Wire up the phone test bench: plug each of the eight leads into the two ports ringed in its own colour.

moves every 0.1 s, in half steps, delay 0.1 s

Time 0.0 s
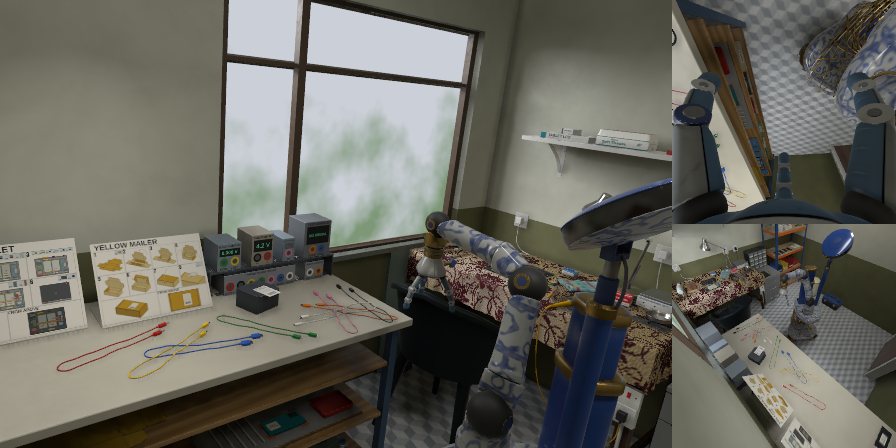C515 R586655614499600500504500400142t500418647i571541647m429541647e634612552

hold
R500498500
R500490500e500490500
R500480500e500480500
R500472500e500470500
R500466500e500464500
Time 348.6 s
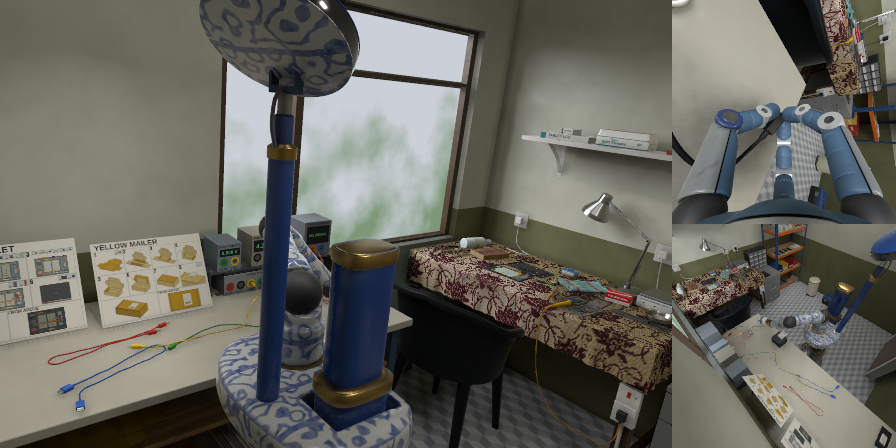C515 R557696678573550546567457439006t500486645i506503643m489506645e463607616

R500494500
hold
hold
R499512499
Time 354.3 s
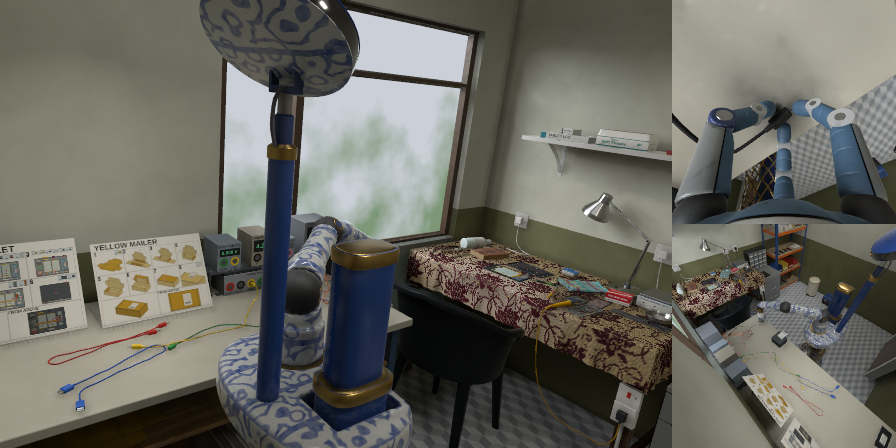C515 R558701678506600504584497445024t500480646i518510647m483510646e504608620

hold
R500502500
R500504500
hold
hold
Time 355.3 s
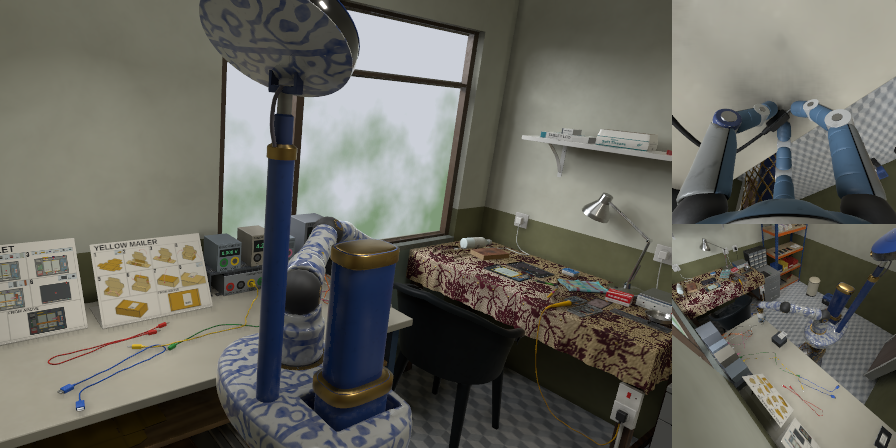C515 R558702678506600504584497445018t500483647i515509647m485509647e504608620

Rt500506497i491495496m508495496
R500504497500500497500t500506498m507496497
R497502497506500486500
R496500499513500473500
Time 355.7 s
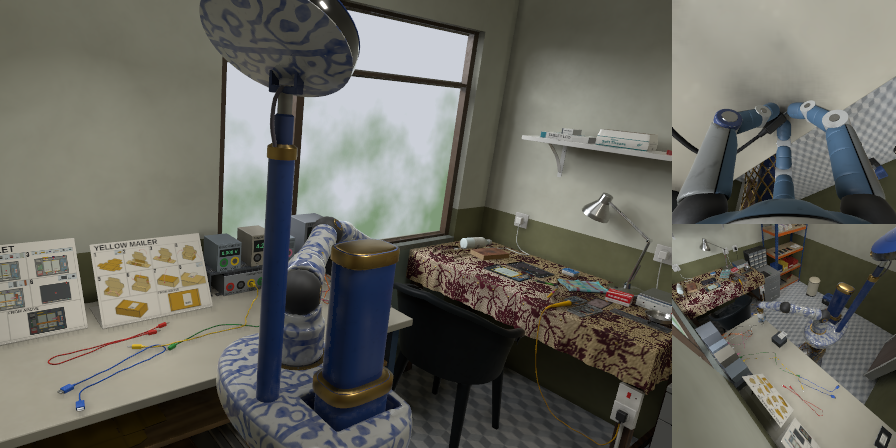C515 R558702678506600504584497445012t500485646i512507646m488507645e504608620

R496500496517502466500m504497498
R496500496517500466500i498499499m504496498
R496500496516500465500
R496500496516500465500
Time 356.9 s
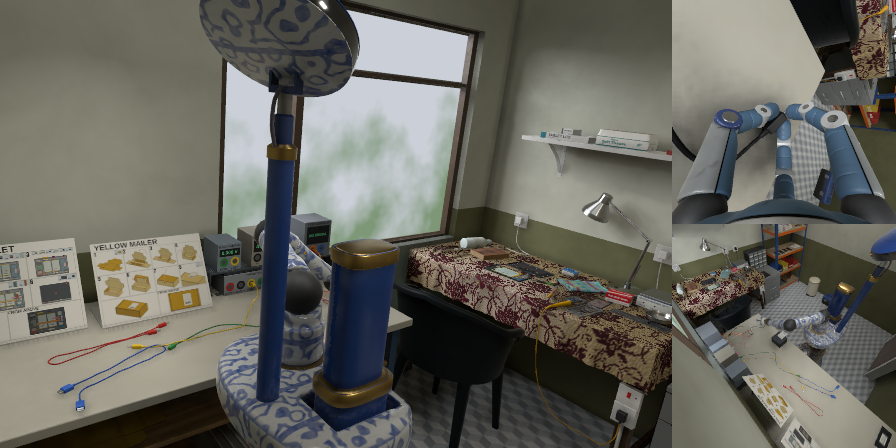C515 R556701677570562536567461437011t500485646i510506645m488507646e460613616

R497500500510500479500t500503499i498499499m502497499
Rt500502499i498499499m502498499
R501500499
Ri500500501m501499499
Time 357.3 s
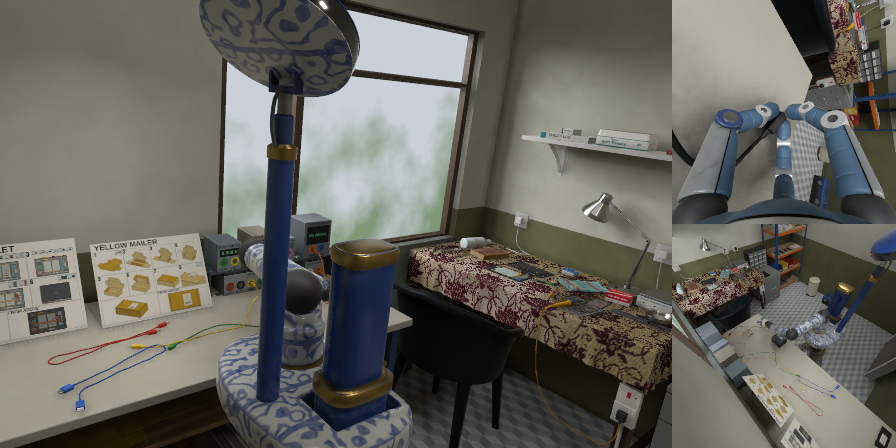C515 R556701677577550540562457434011t500485646i510506645m487507646e450628612

Ri501501501
Rt500501500m501499500
Ri501501500
R501500499m501499500
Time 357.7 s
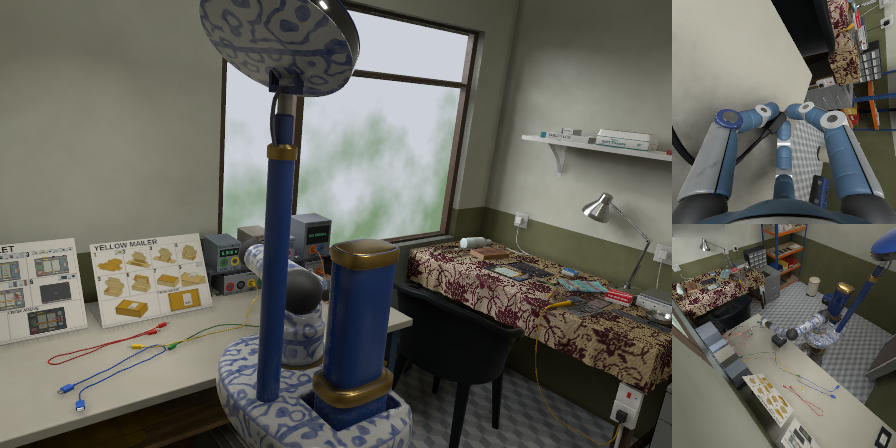C515 R556701677577550539562457434012t500485646i510506646m487507646e450628612

hold
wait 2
R500502500i501500501
R500506500
hold
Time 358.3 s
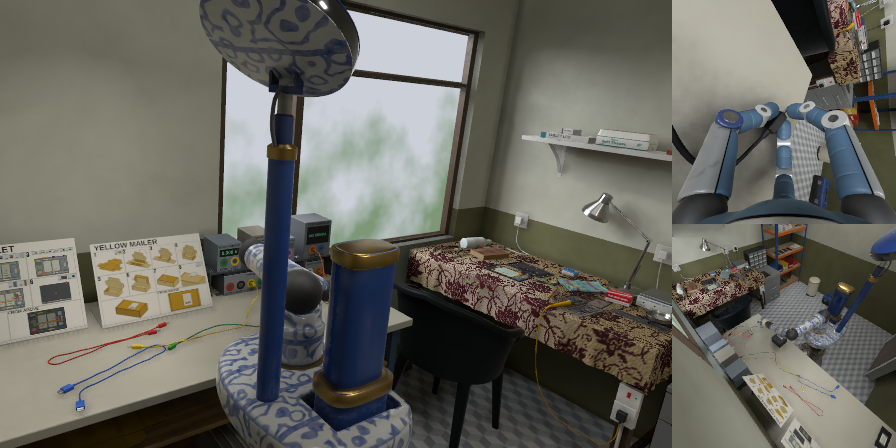C515 R556701677577550539562457434013t500485647i511507646m487507647e450628612

hold
R500498500
R500494500i498499499m502498499
Rt500505498i494497497m506495497
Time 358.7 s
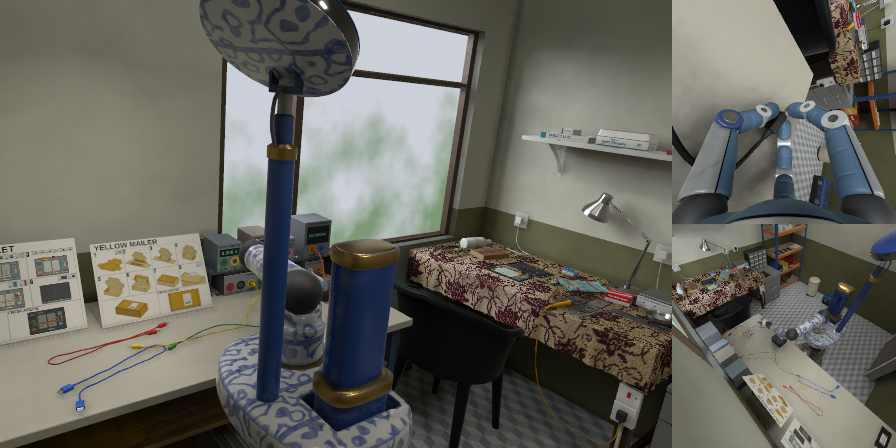C515 R556702677577550539562457434013t500485646i512507647m487508647e450629612

Rt500506497i493496496m508495495
Rt500507497i494496497m507495496
Rt500507497i495497497m507494496
R500496500t500508496i493497496m508492495
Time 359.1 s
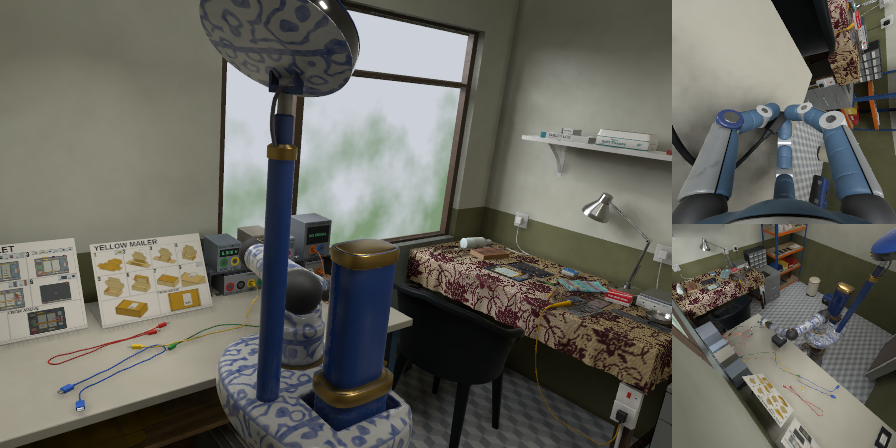C515 R556701677577550539562457434008t500486646i508504645m489507646e450628612

R500494500t500509496i492496496m510491494
R500488500i492496495m511491493
R500484500t500510495
R500480500m511491493
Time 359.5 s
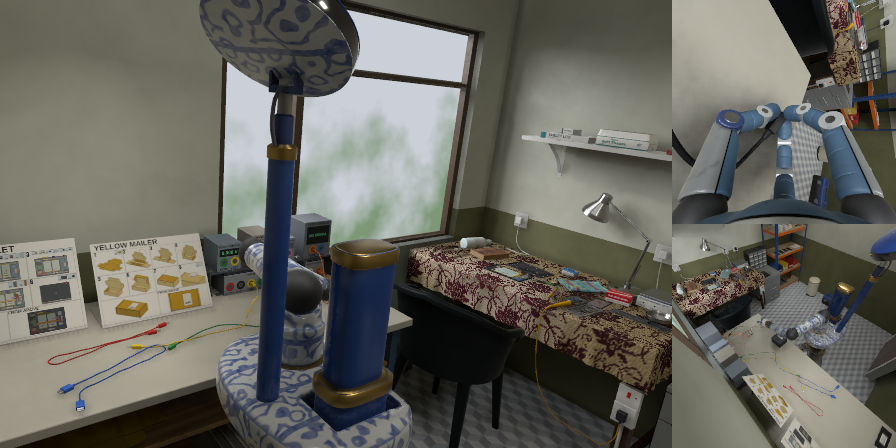C515 R556700677577550539562457434007t500486646i507504644m489507646e450627612

R500476500i492496496m511490493
R501476499t500511495
R500480500m512490492
R500488500i492495495m512489491
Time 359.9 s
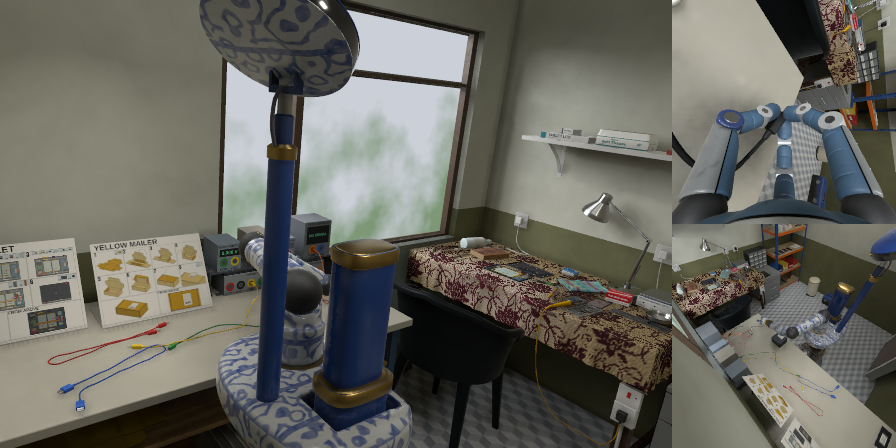C515 R556695677577550539562457434007t500487646i507504644m489507646e450622612

Rt500511494
Rt500512494i491495495m513488491
hold
R500502500
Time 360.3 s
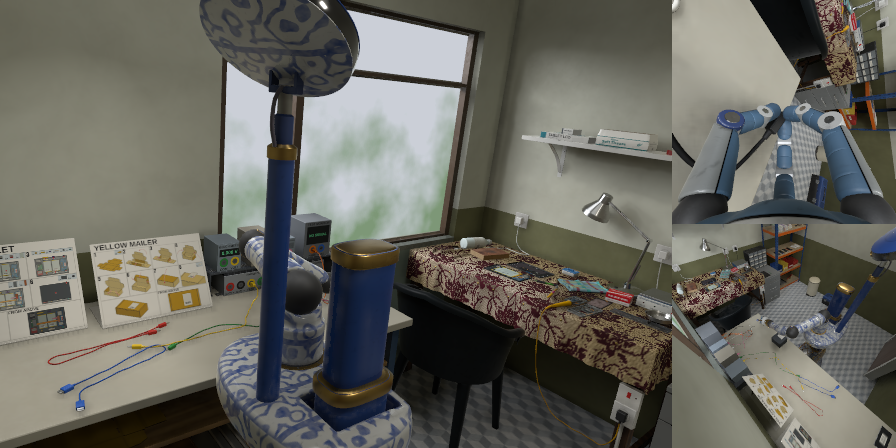C515 R556694677577550539562457434006t500487646i507504644m490507645e450621612

R500512500t500513493i491495494m513487490
R500522500i490495494m514487490
R500526500
R500524500t500510495i493496496m511490493
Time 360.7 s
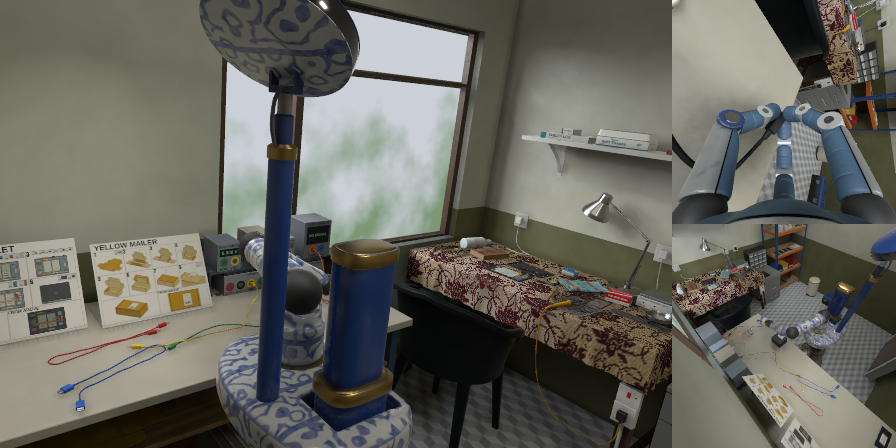C515 R556696677577550539562457434006t500487646i506504644m489507645e450624612

R501516499t500504499i498499499m504496498
Rt500499500i501500500m499500500
Rt500499500i501501500m499500500
Rt500498499i502501499m499501499
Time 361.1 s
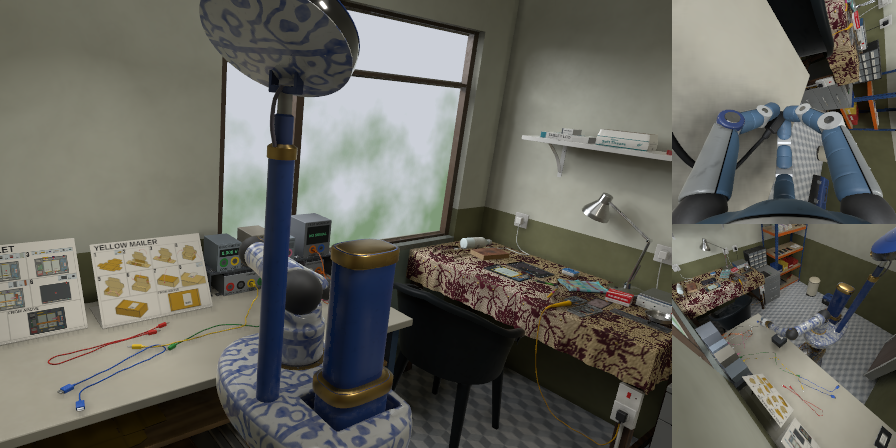C515 R556700677577550539562457434008t500486647i507504644m488507646e450627612

Rt500498499i502501500m498501499
Rt500495500i507504501m495503500
Rt500491500i512507502m491505501
Ri511506502
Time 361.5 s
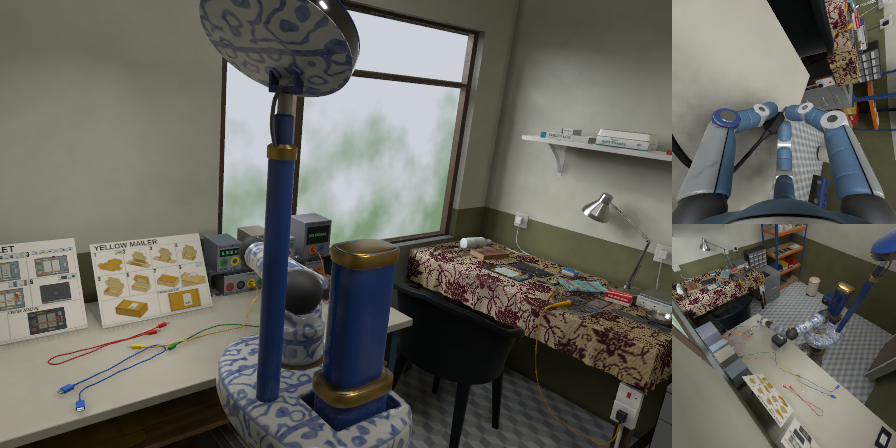C515 R556700677577550539562457434015t500482646i510506644m486509645e450627613

Rt500495500i508505501
Ri504502501
Rm499500500
hold
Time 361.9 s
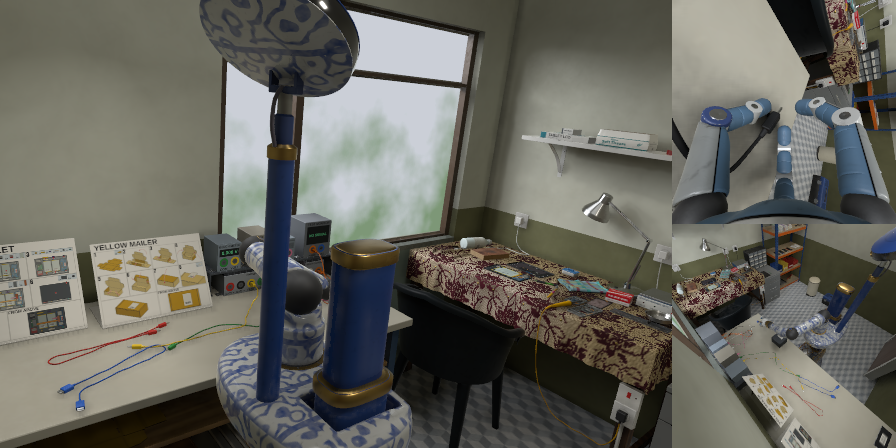C515 R556700677577550539562457434034t500474646i521512646m478513647e450627613

Ri501501500
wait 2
R500494500499500504500t500504500i496498500m504498500
R500490500496500510500
R501484501490500518500t500504500m504498500
R501478501487500524500i497498499m503498499
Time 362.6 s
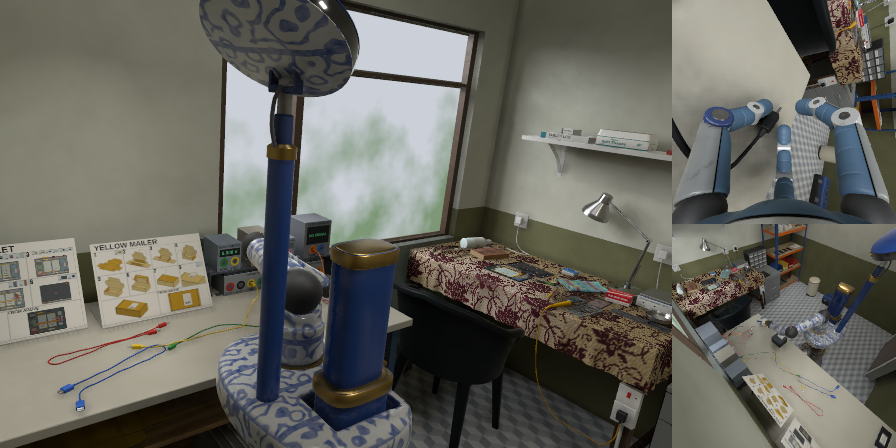C515 R556699677575553539563458435029t500477646i519512646m480512647e452621614

R503472503486500528500t500506497i492495496m508495496
R503468503484502533500t500501499i498499499m502499499
R503468503483502534500t500504499i495497498m506497498
R504472501483500534500t500507498i492495496m509495496
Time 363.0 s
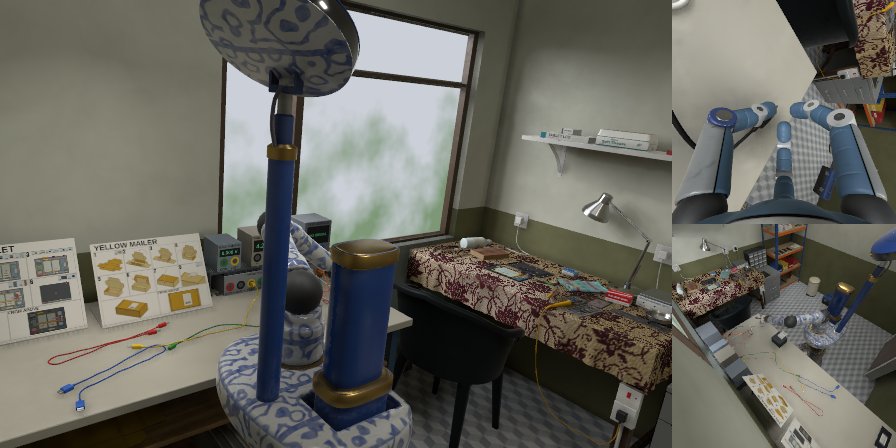C515 R556694677563571532571465438017t500482645i514508644m486508644e464603616

R504478504484500533500t500509496i489493494m511493494
R504484504484500533500t500496502i506503503m493504503
R503492503484500533500t500492504
R504500501484500533500m490506505
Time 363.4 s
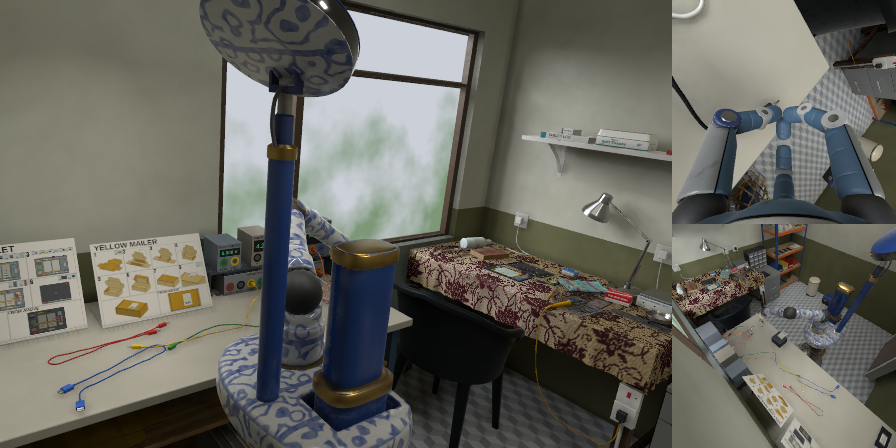C515 R557689677544587522578475442004t500488643i508504642m492504642e476595616

R506502503484500533500
R504504504484500533500
R504504504484500530500
R506504503487500527500
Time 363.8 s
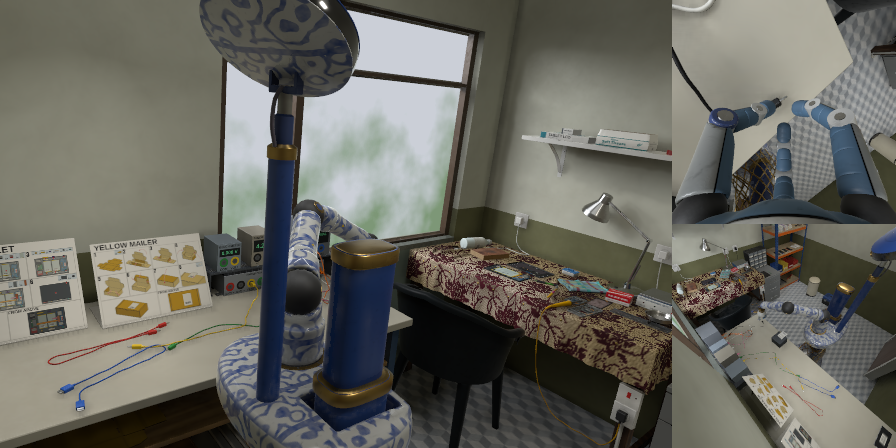C515 R557689678522597511582487444024t500480647i517509646m483510646e490596618

R504502501492500520500
R501502501494500514500
hold
hold
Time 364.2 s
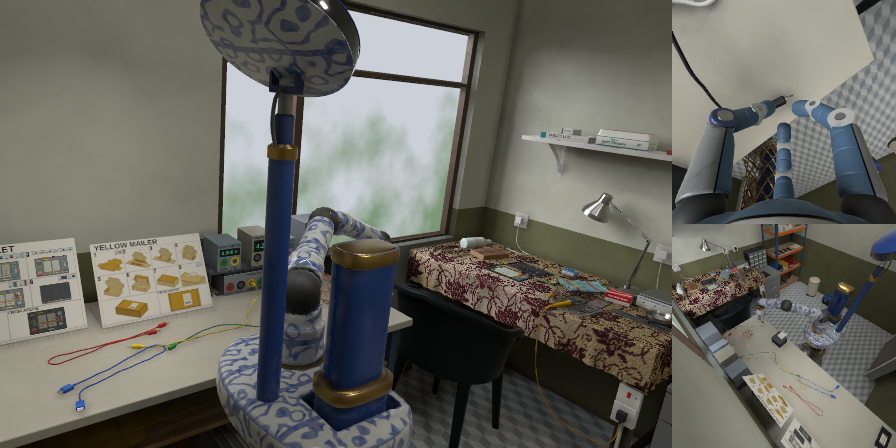C515 R557690678508600504583496445024t500480647i517509646m483510647e501601618

R500498500
hold
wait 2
R500510497500502500500
R499522496
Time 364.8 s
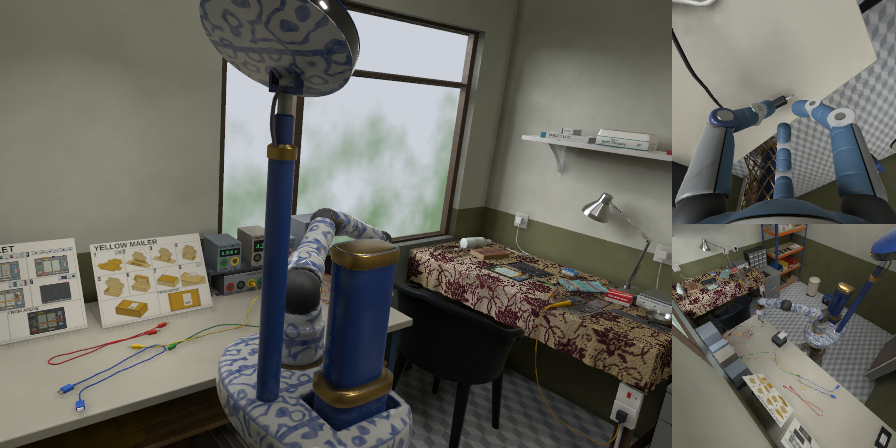C515 R558690678507600503583496445024t500480647i517509646m483510647e502601618

R499530496499504501500
R499530496
R499528496500504500500e496516504
R499522496e493514504
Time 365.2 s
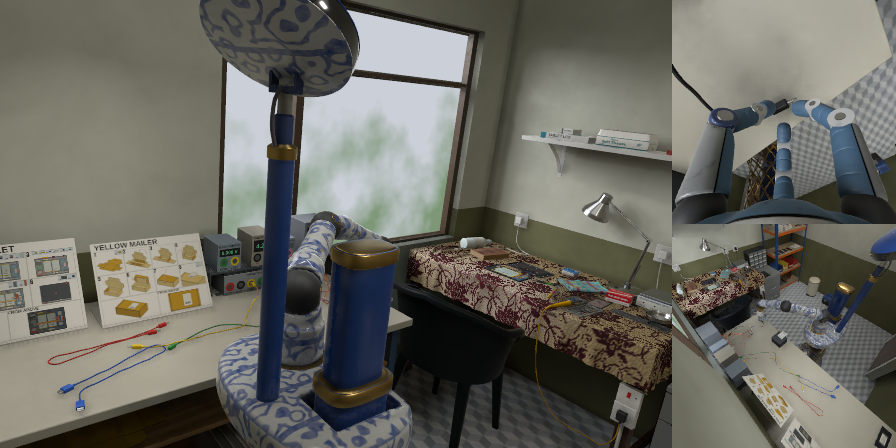C515 R557696677506600503582496443024t500480647i517509646m483510647e502604619

R499518499
R501514499
R500512500
R500510500
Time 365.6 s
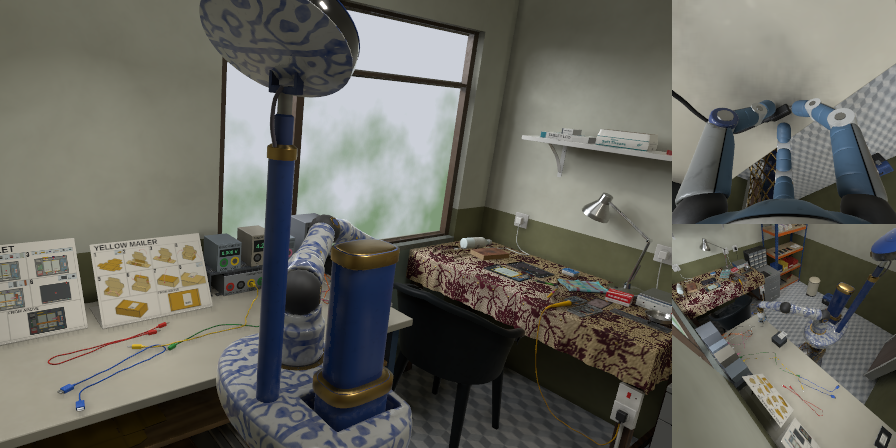C515 R557700676506600503581496442024t500480647i517509646m483510647e501607620

R500506500
Ri500501501
hold
hold
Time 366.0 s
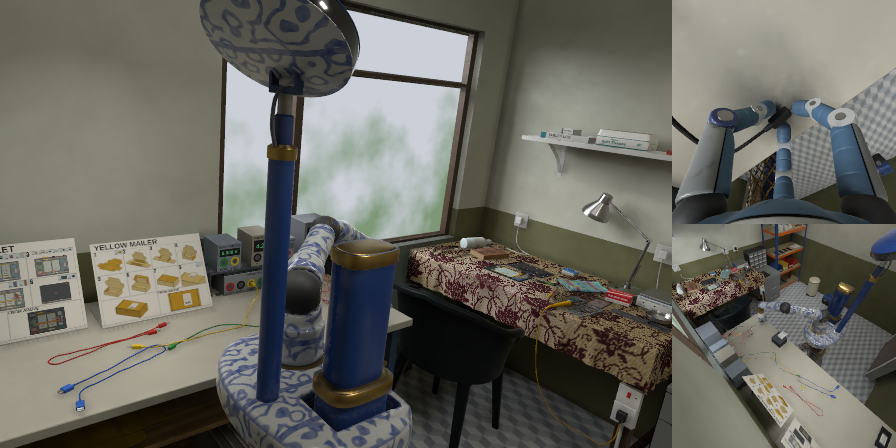C515 R557701676507600503581496442024t500480647i517510646m483510647e502608620

R499502499
R499504499
hold
R500502500
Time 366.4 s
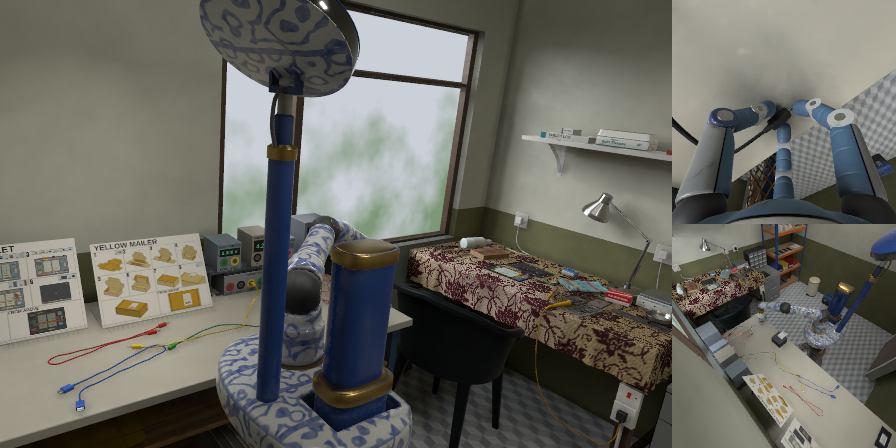C515 R557702676507600503581496442024t500480647i518511647m483510647e502608620

Ri500499499
hold
Rt500499500
hold
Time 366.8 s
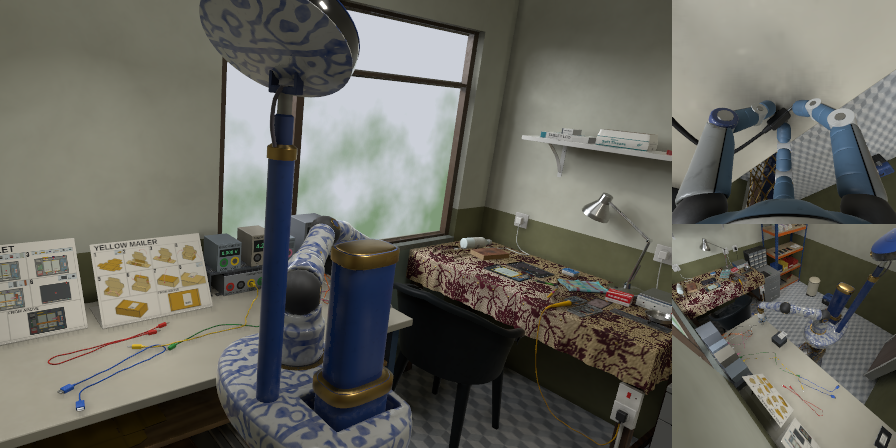C515 R557702676506600503581496442024t500480646i517510646m483510647e502608620

hold
R500502500t500504500i497498500m504498500
R500504500i496498500
Rt500500501i499500500m501500500
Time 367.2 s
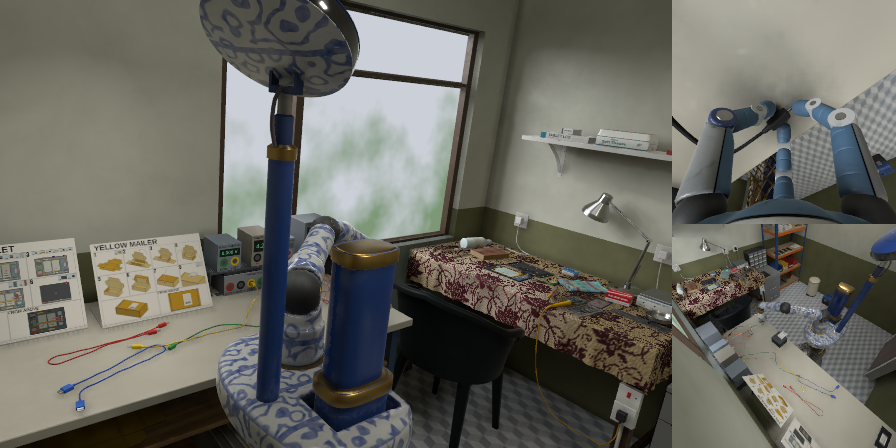C515 R557702676506600503581496442023t500481646i517510646m483510647e502608620

Rt500503499i495497498m505497498
Rt500505498i493496497m507496497
R500502500501500499500
R499502499506500486500
